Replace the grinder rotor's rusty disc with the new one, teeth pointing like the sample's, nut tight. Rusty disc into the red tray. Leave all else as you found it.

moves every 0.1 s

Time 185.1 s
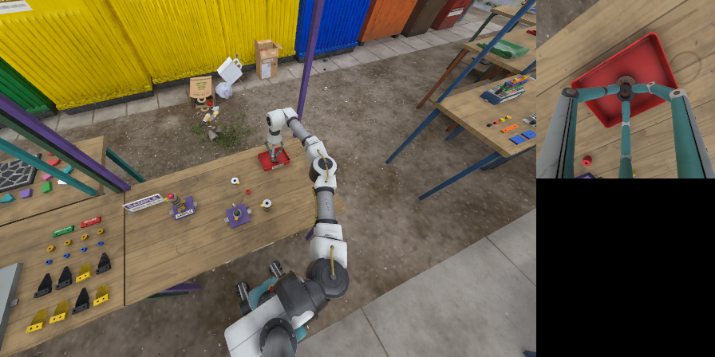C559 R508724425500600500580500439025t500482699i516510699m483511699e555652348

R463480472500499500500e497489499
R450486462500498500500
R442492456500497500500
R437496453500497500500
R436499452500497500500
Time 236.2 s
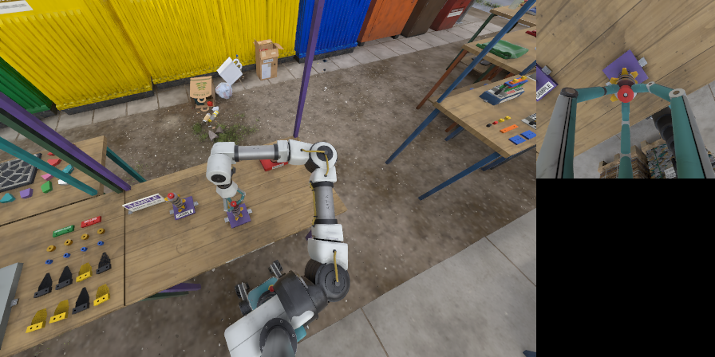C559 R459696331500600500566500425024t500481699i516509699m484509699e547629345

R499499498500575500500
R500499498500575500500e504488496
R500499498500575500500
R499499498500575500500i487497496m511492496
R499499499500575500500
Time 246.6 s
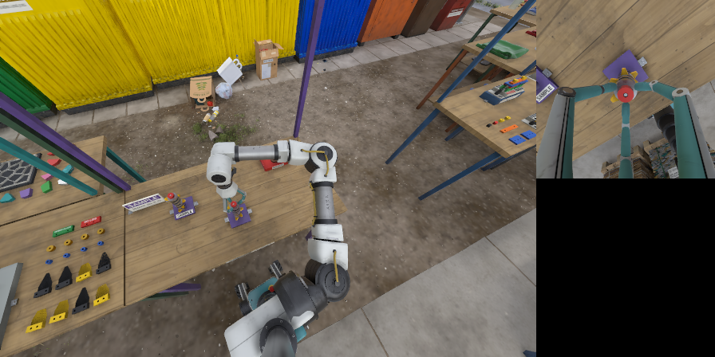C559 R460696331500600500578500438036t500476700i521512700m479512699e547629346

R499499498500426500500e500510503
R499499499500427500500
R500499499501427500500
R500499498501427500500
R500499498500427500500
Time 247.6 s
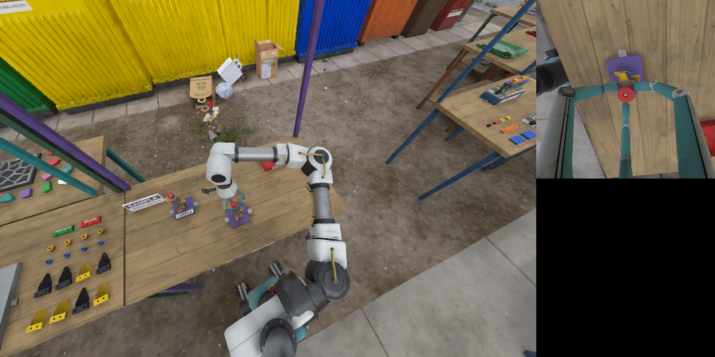C559 R459696331500600500519500598036t500476700i521512700m479512699e546637347

R500499499500433500500
R500499499501441500500
R499498499501459500500
R499499498500477500500
hold
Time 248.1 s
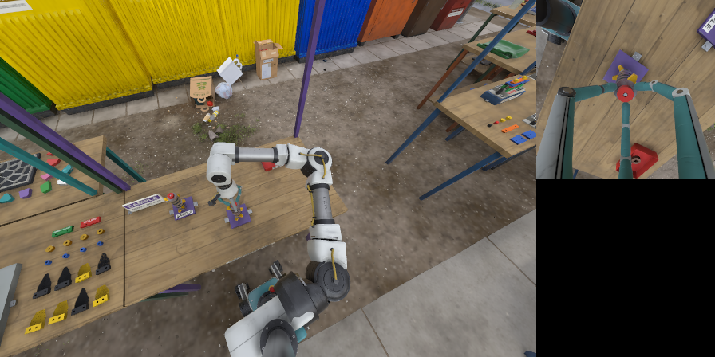C559 R460695330500600500456500590036t500476700i521512700m479512699e545639347

hold
hold
hold
Rt500506500i495497500m503498501
hold
Rt500506499i495497499m504498500
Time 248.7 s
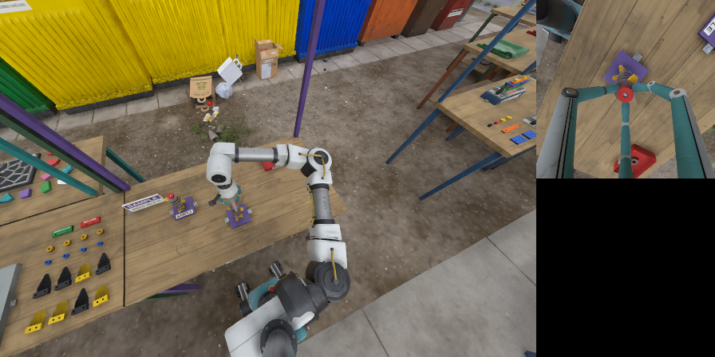C559 R460696330500600500455500589028t500480700i517510700m482511700e545639347

Rt500501500i499499500m505497500
Rm505497500
Rt500504498i495497498m504497498
Rt500511496i487493495m510494495
Rt500516495i481489493m516490493
R500498499500509500500t500514496
R500498499500525500500m516490494
R500498499501542500500i482491494e505495499
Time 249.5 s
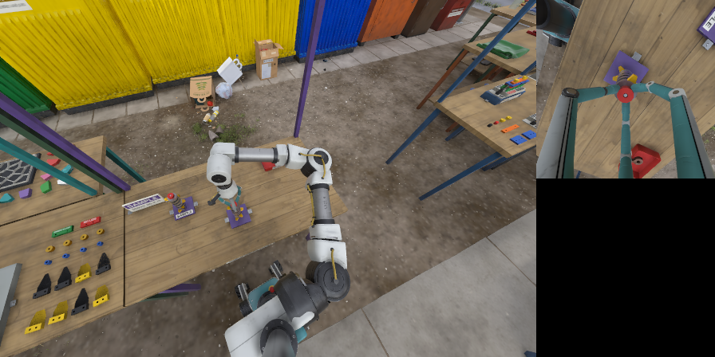C559 R460696330500600499469500595023t500482699i516508699m485510699e546638347

R500498498501556500500
R500498498500564500500
R500498498500569500500e504490498
R500498499500570500500
R500498498500571500500
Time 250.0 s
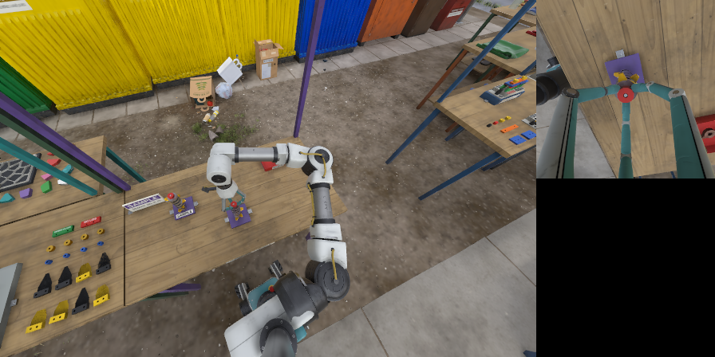C559 R460696330500600500547500588023t500483699i516508699m485510699e546636347

R500498498500571500500
R500498498500571500500i481492493m515488494
R500498498500571500500t500515495i478491492m518487493e503491498
R500498498500570500500t500516495i477490491m519486492
R500498498500570500500t500518494i475488490m521485491
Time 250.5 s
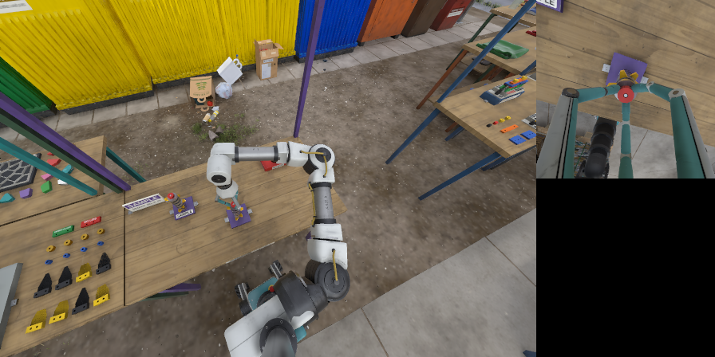C559 R460697331500600500600500509023t500483699i516509699m485510699e547633346

R500498498500571500500i474488489m523485490
R500498498500571500500e503490497
R500498497500571500500
R500498497500568500500
R499497498500562500500
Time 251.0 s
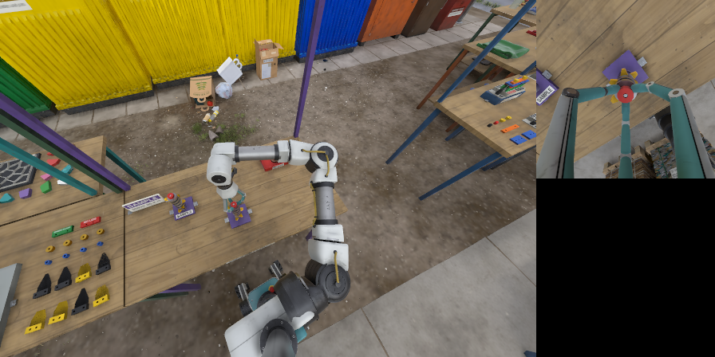C559 R460696330500600500563500422023t500483699i516508699m484509699e548628344

R499498498500553500500
R499498498500543500500
R499498498500535500500
R499497498500530500500e501494498
R499497498500528500500
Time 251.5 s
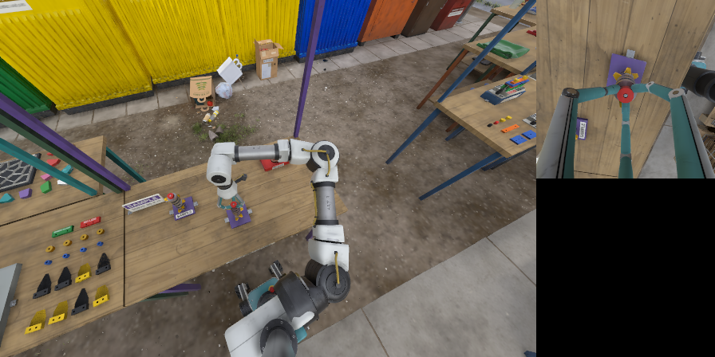C559 R460696330500600500506500400023t500483699i515508699m484509699e547626344

R499498498500527500500
R499498498500527500500
R499498498500527500500
R499497498500524500500
R499497498500518500500
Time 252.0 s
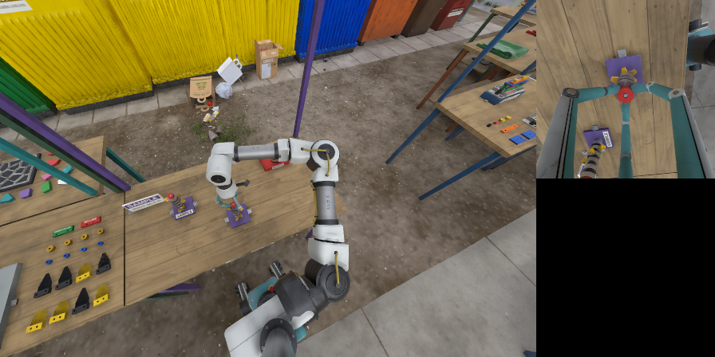C559 R460697330500600500469500405023t500483699i515508699m484509699e547624344

R499498498500513500500
R499498498500510500500
R499498498500509500500i473490490m522483490
R499498498500508500500
R499498498500508500500
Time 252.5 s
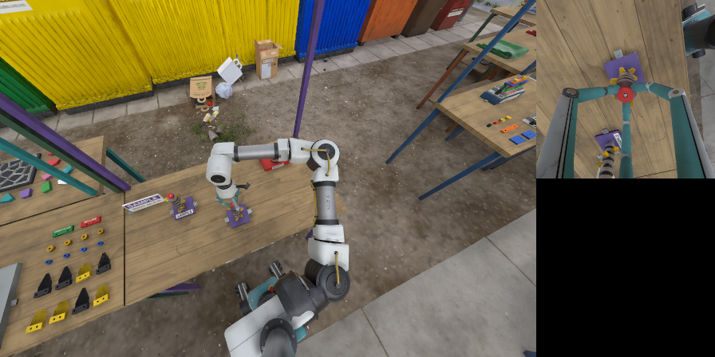C559 R459697330500600500455500411023t500483699i516508699m486510699e547624343

R500498498500509500500i472491489m520482490
R500498498501509500500
R500498498501509500500
R500498498500509500500m518480490
R500498498500509500500
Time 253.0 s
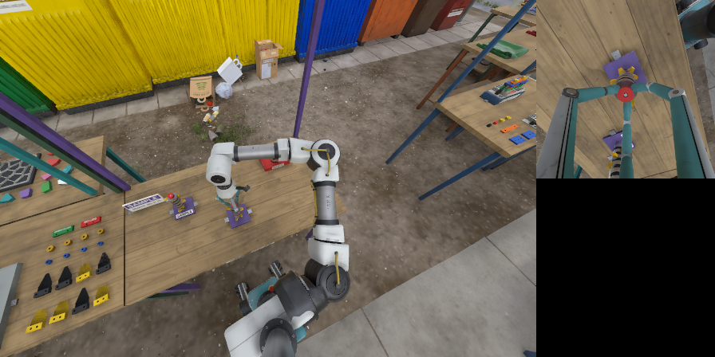C559 R459697330500600500445500417022t500483699i517507699m487511699e547623343

R500498498500509500500
R500497498500509500500i471493489m516478491e502495498
R500497498500509500500
R500497498500510500500
R500498498500508500500i469495489m514476491
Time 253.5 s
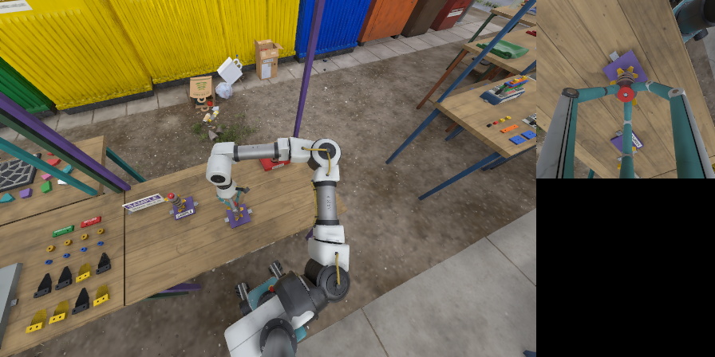C559 R460697331500600500436500424023t500483699i517506699m488512699e548621343

hold
Rt501519494i469496489m513474491
hold
Rt501519494i468498489m512472491
hold
Rt501514495i478493492m513484493
R500498498500500500500t500505499i492499498m503493498
R500498498500499500500t500499500i500501500m499500500
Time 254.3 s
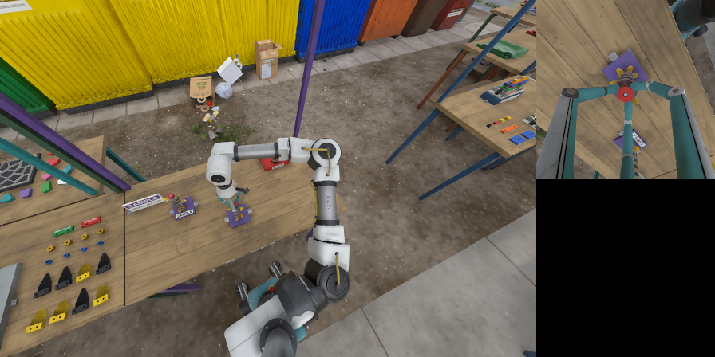C559 R460697331500600500433500425024t500481699i518506699m488513699e548621343

R501498498500498500500t500499500i500501500m498500500
R500498498500497500500t500499500i501502500m498500500
R500498498500497500500t500498500i502502500m498500500
R499497499500497500500t500495500i505503500m495501500
R499492499t500489500i508507500m489503500
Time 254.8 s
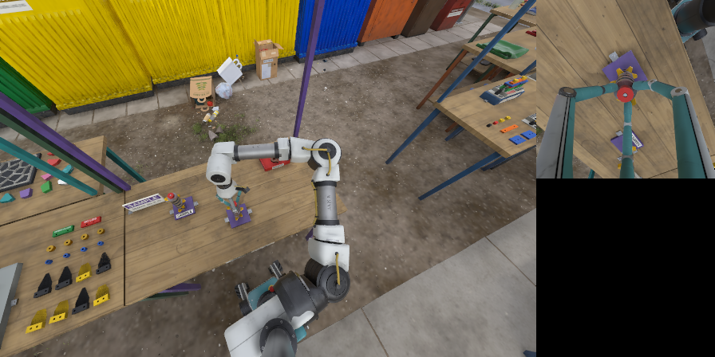C559 R460696331500600500436500423035t500476699i523509700m482515699e548622343

R500484499t500485500i511509500m485505500
R503474498501499500500t500484500i513510500m484506500
R508466497t500484500i514510500m484507500
R516460496t500484500i514509500m484508500
R525456495t500484500i515509500m485508500
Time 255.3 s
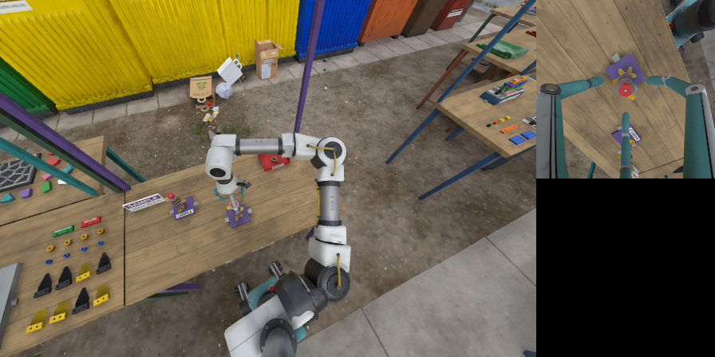C559 R463685330500600500437500422090t500448700i544525700m456526699e550618341

R533455494t500488500i512507500m488506500
R537458494
R533467494
R526478495m499501500
R516488496
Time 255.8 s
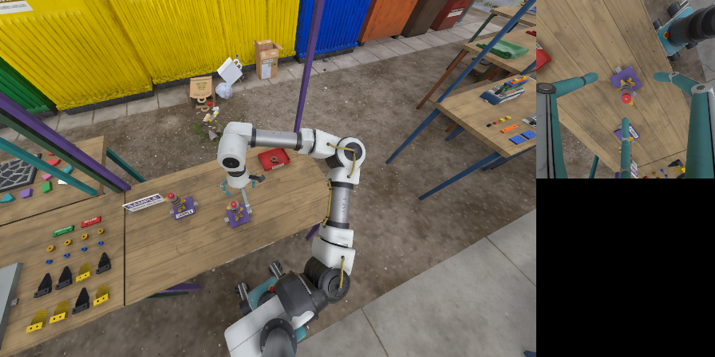C559 R475671329500600500437500422110t500439700i553531700m447530700e562614338

hold
hold
hold
hold
hold
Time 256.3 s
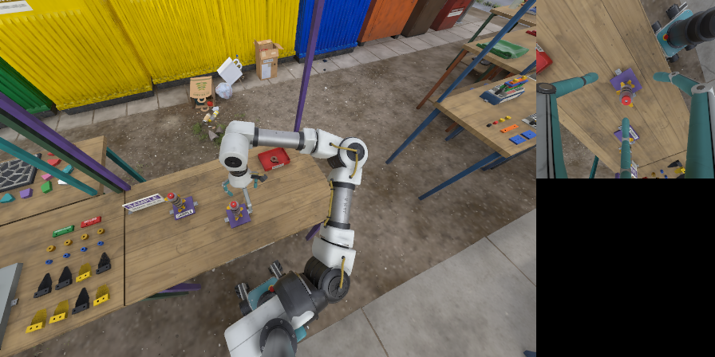C559 R477670328500600500437500422110t500439700i553531700m447531700e563614338

hold
hold
hold
hold
hold
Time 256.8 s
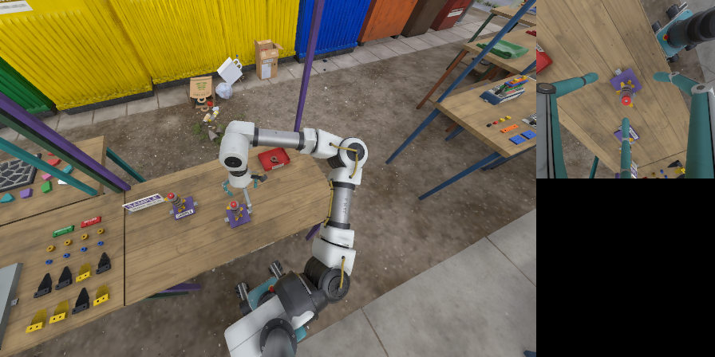C559 R477670328500600500437500422110t500439700i553531700m447531700e563614338

done
